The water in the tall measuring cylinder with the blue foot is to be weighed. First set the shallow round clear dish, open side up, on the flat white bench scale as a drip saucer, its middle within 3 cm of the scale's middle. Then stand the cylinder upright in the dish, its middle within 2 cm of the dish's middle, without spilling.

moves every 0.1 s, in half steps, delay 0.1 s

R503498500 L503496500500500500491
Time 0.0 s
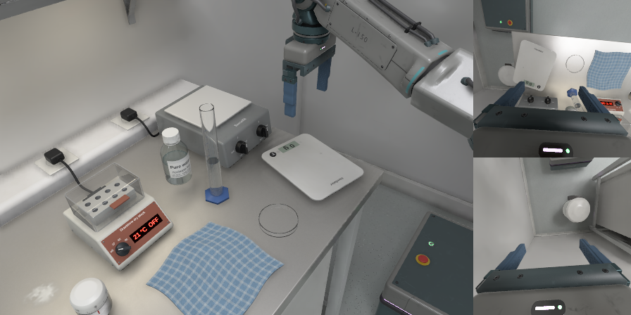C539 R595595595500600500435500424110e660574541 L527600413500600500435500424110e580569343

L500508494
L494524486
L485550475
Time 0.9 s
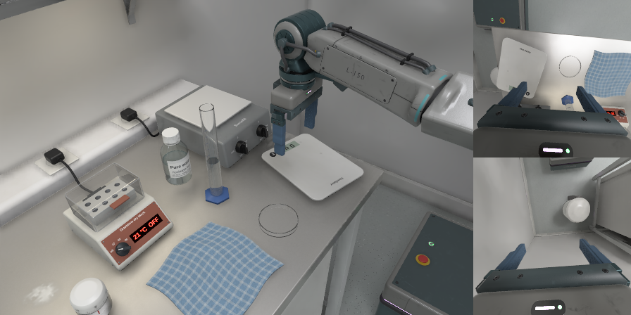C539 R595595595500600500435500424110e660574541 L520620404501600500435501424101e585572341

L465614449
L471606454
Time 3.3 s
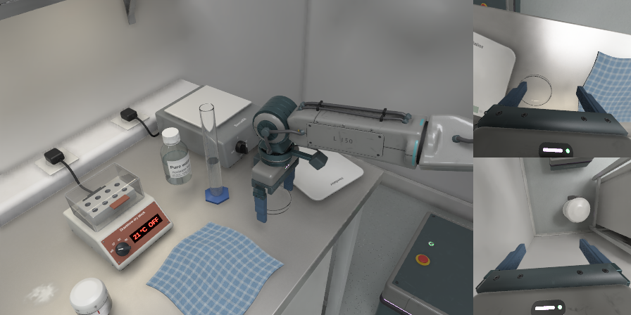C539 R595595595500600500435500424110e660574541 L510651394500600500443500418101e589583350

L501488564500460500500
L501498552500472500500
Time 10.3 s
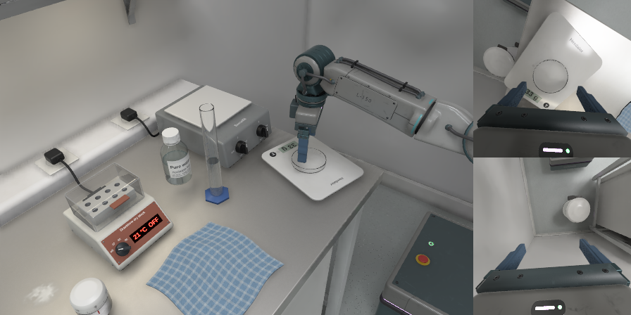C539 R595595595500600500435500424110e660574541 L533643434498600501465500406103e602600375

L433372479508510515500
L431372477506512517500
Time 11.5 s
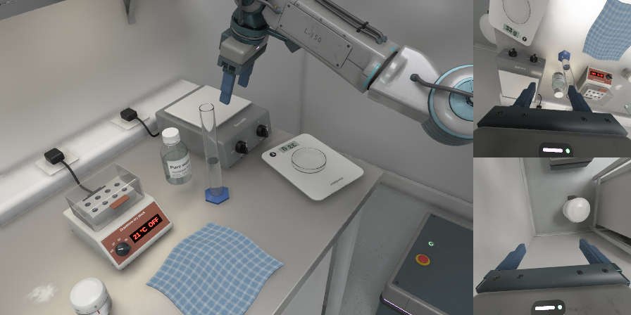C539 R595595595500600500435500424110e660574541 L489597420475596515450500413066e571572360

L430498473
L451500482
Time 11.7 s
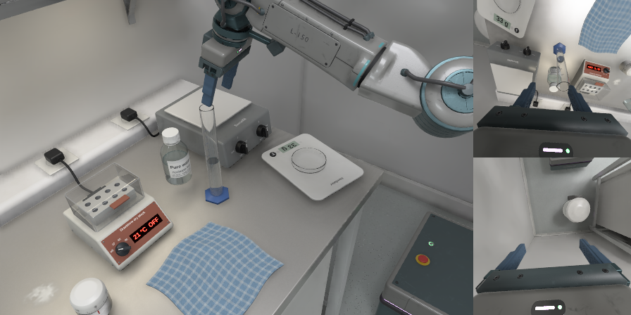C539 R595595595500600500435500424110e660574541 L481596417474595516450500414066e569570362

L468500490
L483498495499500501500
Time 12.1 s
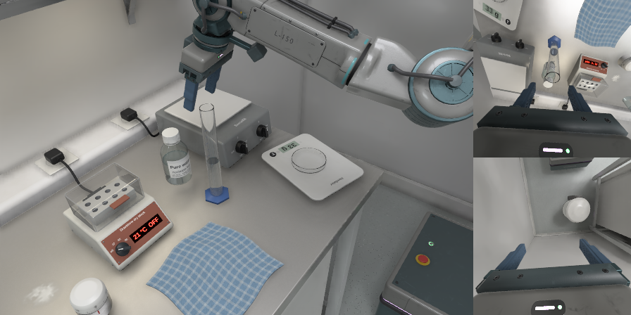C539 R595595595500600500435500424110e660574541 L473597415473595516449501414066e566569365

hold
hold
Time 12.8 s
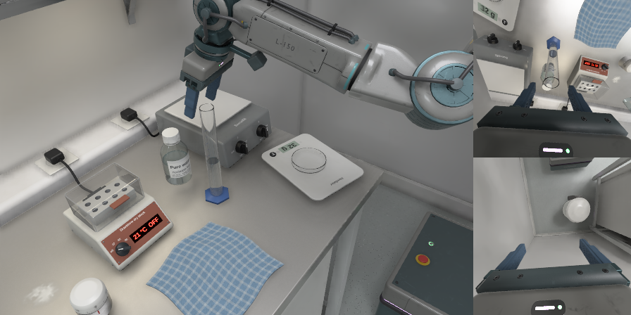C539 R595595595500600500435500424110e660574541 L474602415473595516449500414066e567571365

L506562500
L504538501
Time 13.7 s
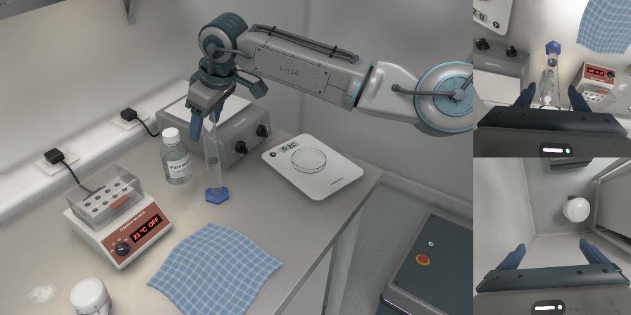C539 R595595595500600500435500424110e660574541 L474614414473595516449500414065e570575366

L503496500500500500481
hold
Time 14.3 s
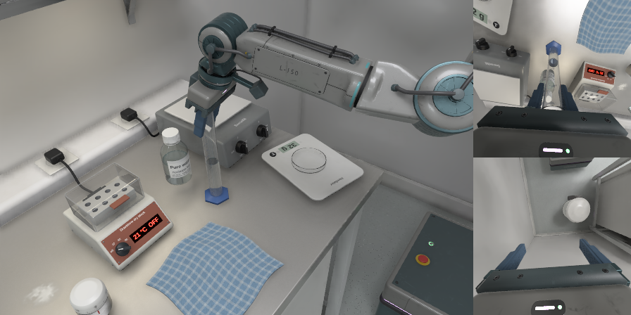C539 R595595595500600500435500424110e660574541 L474614414473595516449500414032e570575367

L507454501
L519424506
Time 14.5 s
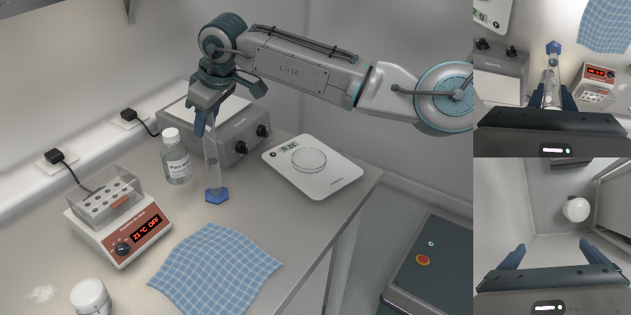C539 R595595595500600500435500424110e660574541 L474614414473595516449500414032e570574366

L539410511
L572418525
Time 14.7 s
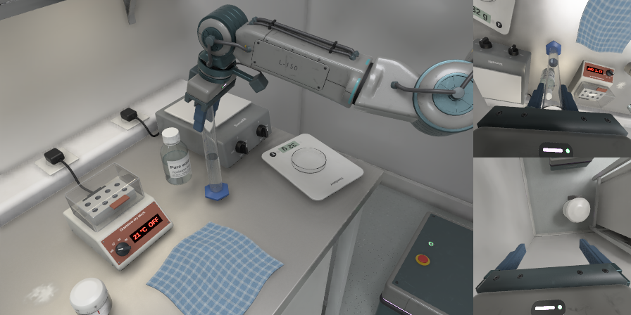C539 R595595595500600500435500424110e660574541 L475610415473595516449500414032e570573365

L603440535
L625466544
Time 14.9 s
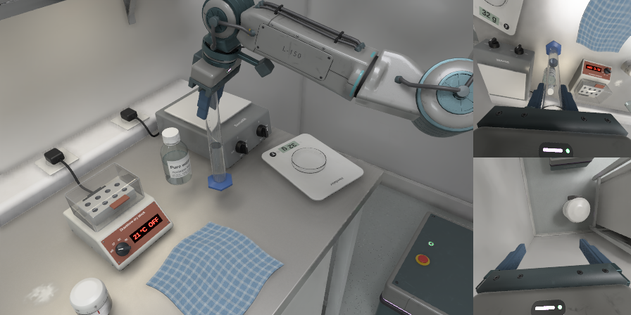C539 R595595595500600500435500424110e660574541 L478603416473595516450500414032e570572362

L638482548
L639492550
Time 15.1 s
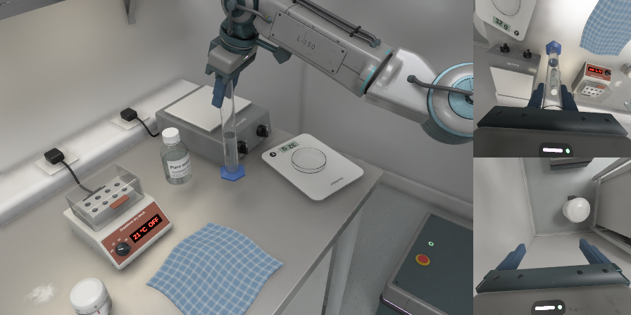C539 R595595595500600500435500424110e660574541 L487599419473595516450500414032e572572358

L641496551
L641498551
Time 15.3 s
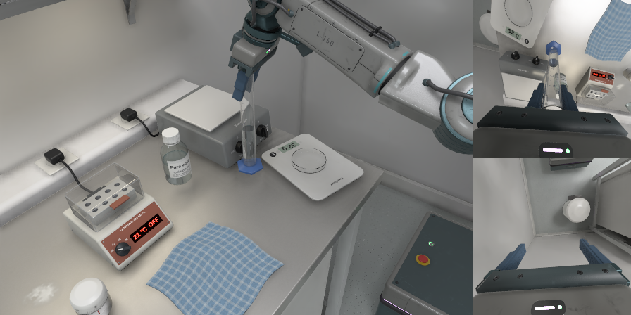C539 R595595595500600500435500424110e660574541 L498599423473595516449500414032e576574355

L638500551
L631500547
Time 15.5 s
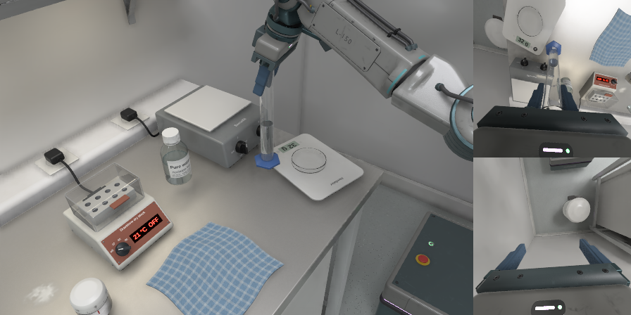C539 R595595595500600500435500424110e660574541 L509599427473595516449500414032e580577354

L618502541
L598510533
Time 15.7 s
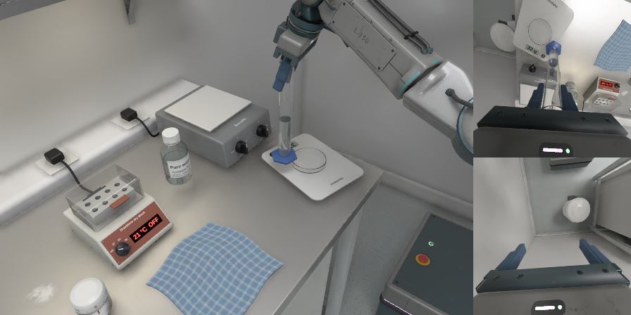C539 R595595595500600500435500424110e660574541 L519599431473595516449500414032e584581354

L576518527
L549522518
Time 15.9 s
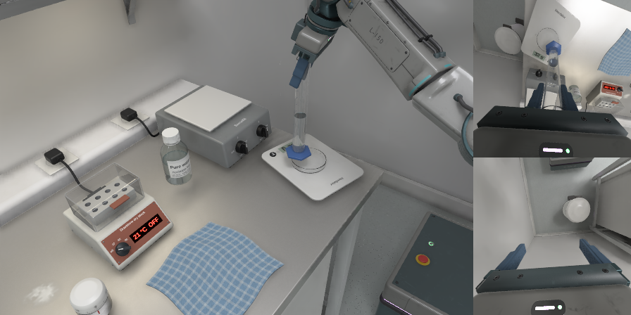C539 R595595595500600500435500424110e660574541 L527600434473595516449500414032e587585356

L529520510
hold
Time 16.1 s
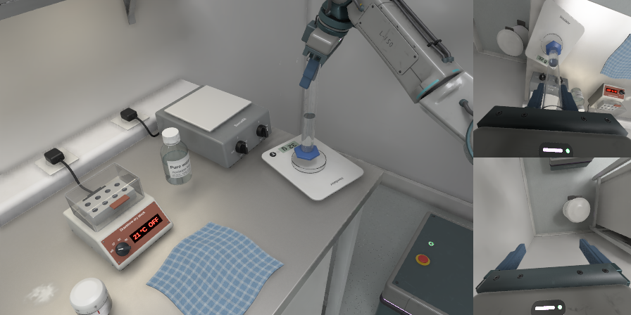C539 R595595595500600500435500424110e660574541 L532602435473595516449500414032e591588358

L507506501
hold
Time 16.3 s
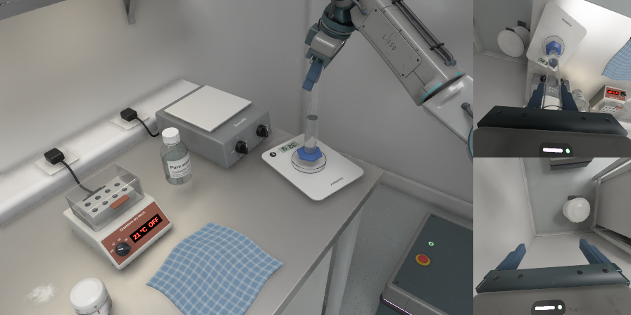C539 R595595595500600500435500424110e660574541 L533603436473595516449500414032e593589358

hold
hold
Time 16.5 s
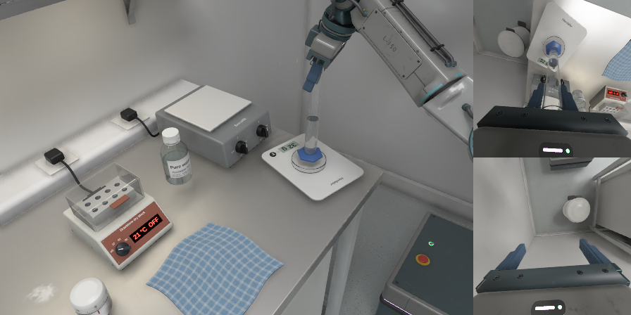C539 R595595595500600500435500424110e660574541 L533604436473595516449500414032e593590358

L504506498
L504514498
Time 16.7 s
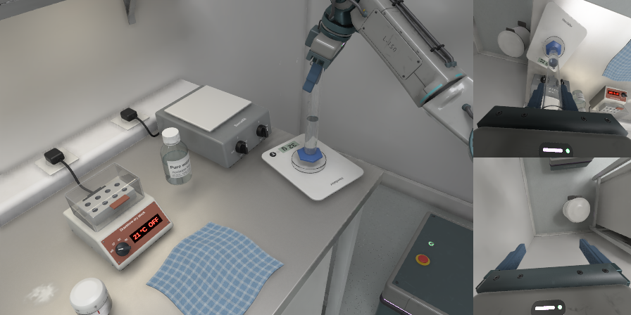C539 R595595595500600500435500424110e660574541 L533604436473595516449500414032e593590358

L504522498
L503520500
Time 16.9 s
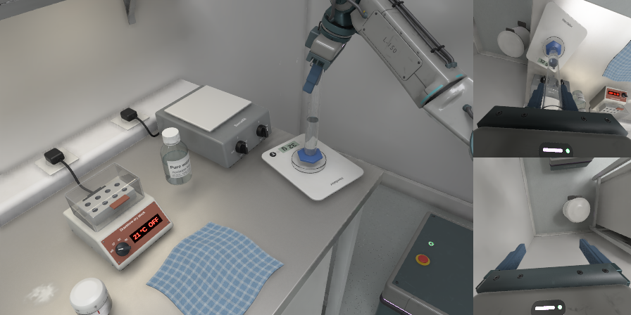C539 R595595595500600500435500424110e660574541 L534605436473595516449500414032e594590358

L504516498
L504512498
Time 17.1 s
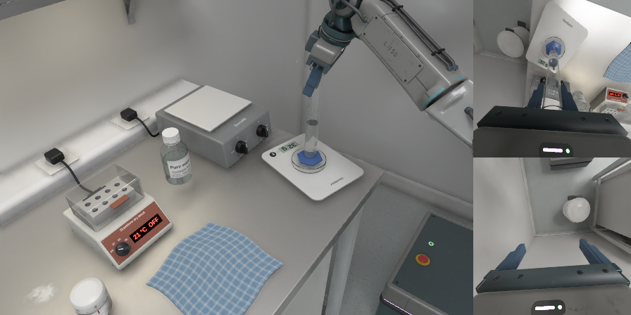C539 R595595595500600500435500424110e660574541 L533607436473595516449500414032e595591358

hold
hold
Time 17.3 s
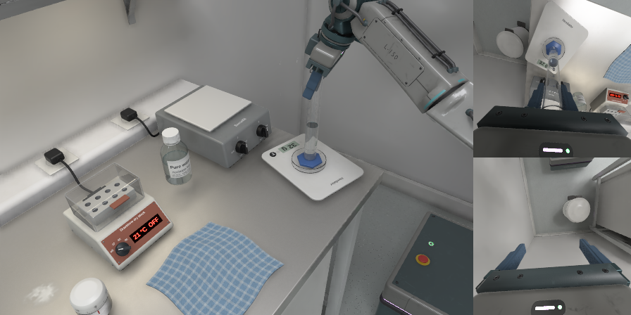C539 R595595595500600500435500424110e660574541 L534608436473595516449500414032e596591358

hold
hold
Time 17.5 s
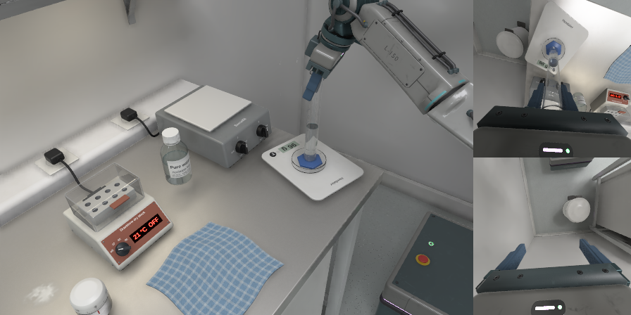C539 R595595595500600500435500424110e660574541 L534609436473595516449500414032e596591358

hold
L503498500500500500540
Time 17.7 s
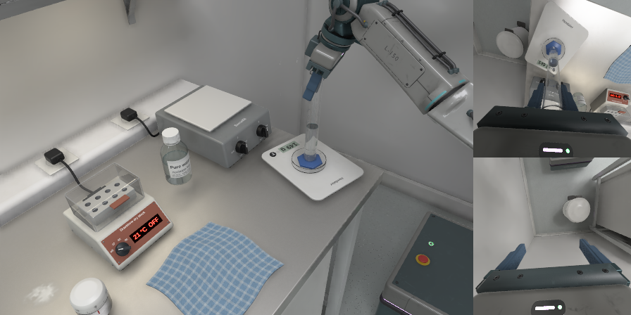C539 R595595595500600500435500424110e660574541 L534609436473595516449500414032e596591358

hold
hold
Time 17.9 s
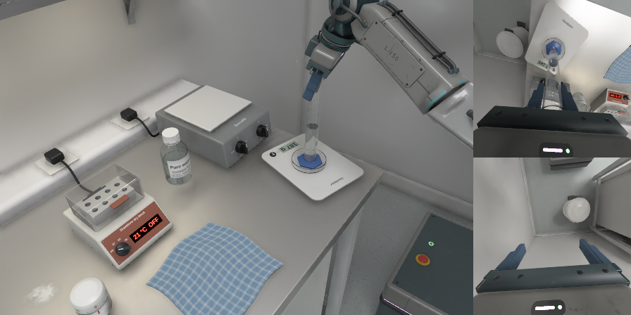C539 R595595595500600500435500424110e660574541 L534609436473595516449500414032e596591358

hold
hold
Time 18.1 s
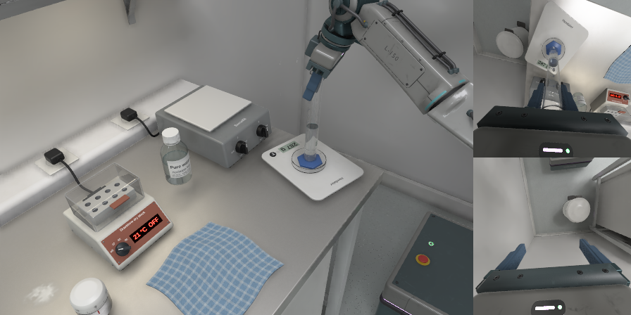C539 R595595595500600500435500424110e660574541 L534609436473595516449500414034e596591358

hold
hold
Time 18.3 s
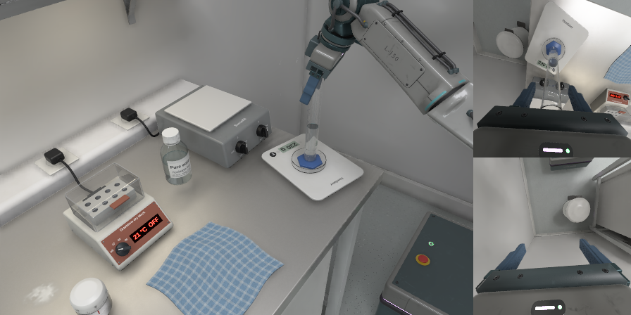C539 R595595595500600500435500424110e660574541 L534609436473595516449500414072e596591358

hold
L508486497
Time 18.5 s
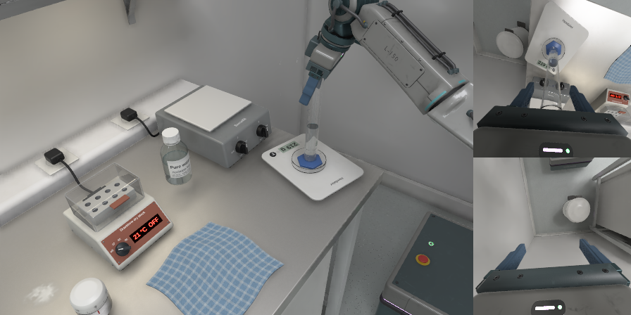C539 R595595595500600500435500424110e660574541 L534609436473595516449500414072e596591358

L519470491
L536446482
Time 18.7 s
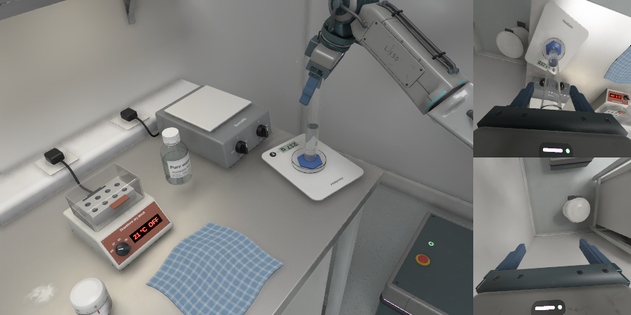C539 R595595595500600500435500424110e660574541 L534609436473595516449500414072e596591358

L551420471
L562404465
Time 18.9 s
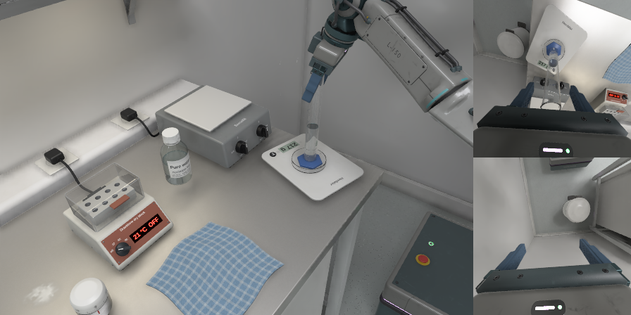C539 R595595595500600500435500424110e660574541 L536606435473595516449500414072e595589356

L565400462
L561410466
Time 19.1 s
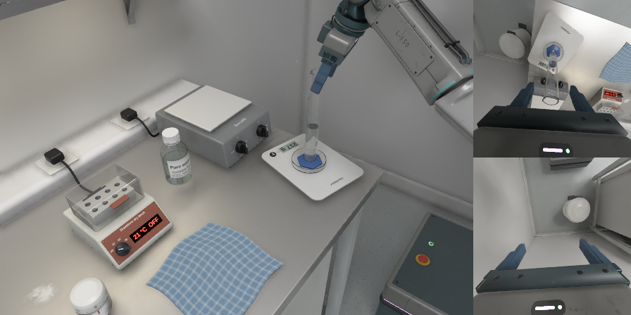C539 R595595595500600500435500424110e660574541 L540599432473595516449500414072e592584350

L548428474
L533450482
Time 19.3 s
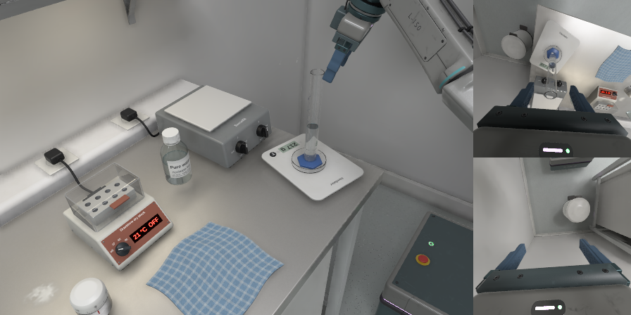C539 R595595595500600500435500424110e660574541 L545591429473595516449500414072e588576343

L519472491
hold
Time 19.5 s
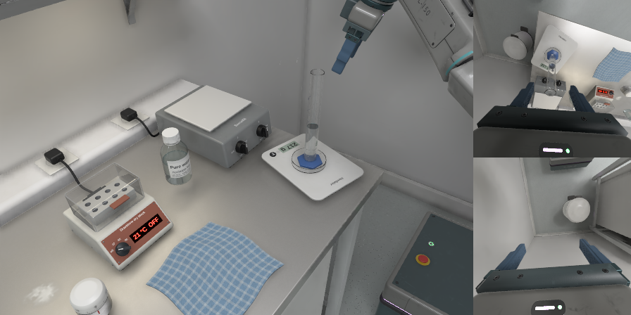C539 R595595595500600500435500424110e660574541 L548587428473595516449500414072e585570339

hold
hold
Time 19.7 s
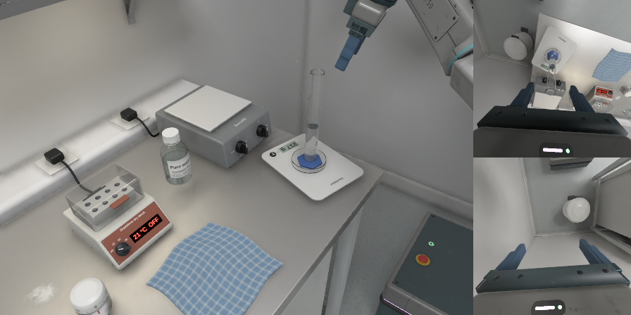C539 R595595595500600500435500424110e660574541 L549585427473595516449500414072e584568337

hold
hold
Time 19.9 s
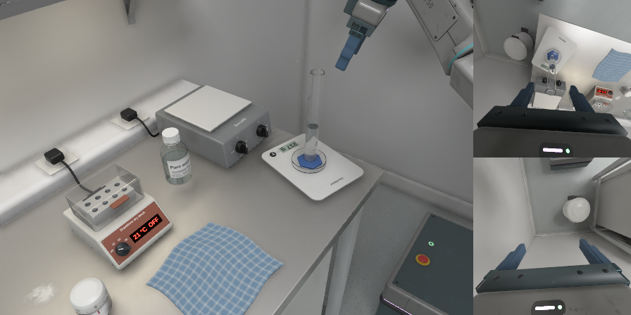C539 R595595595500600500435500424110e660574541 L549585427473595516449500414072e584568337

hold
hold
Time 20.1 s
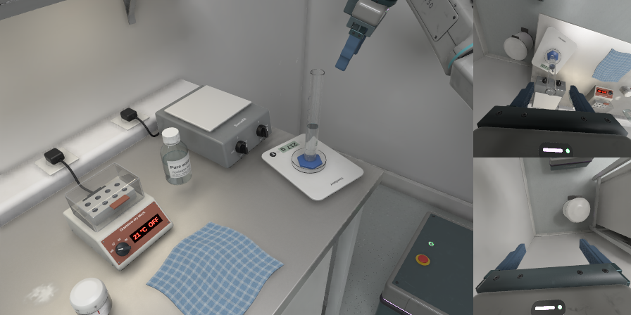C539 R595595595500600500435500424110e660574541 L549585427473595516449500414072e584568337

hold
hold
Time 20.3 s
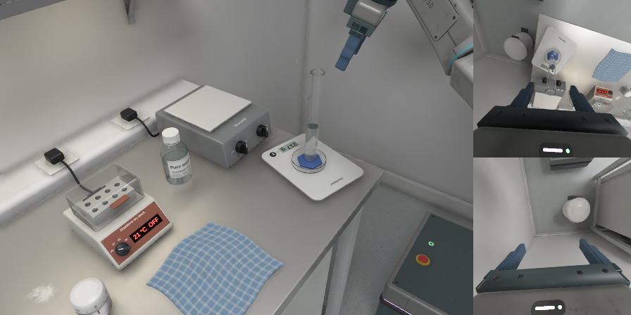C539 R595595595500600500435500424110e660574541 L549585427473595516449500414072e584568337

hold
hold
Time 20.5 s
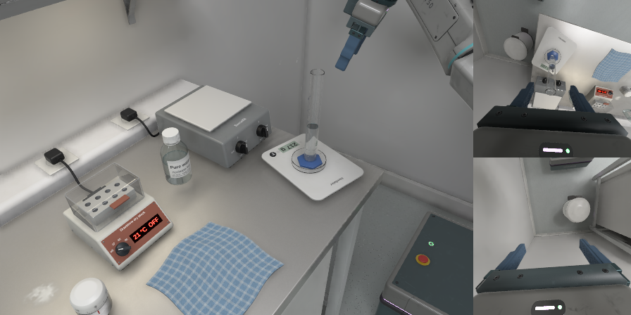C539 R595595595500600500435500424110e660574541 L549585427473595516449500414072e584568337

done
